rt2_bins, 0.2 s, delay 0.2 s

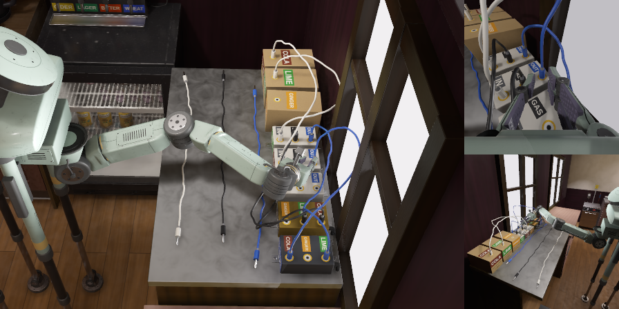R 965 4 113, 47 75 -47, 85 -53 0, 24. Base. Camera 693 -1164 1433, 2 67 -74, 100 0 3

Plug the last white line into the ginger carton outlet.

0 108 119 152 128 135 122 204 128 128 128
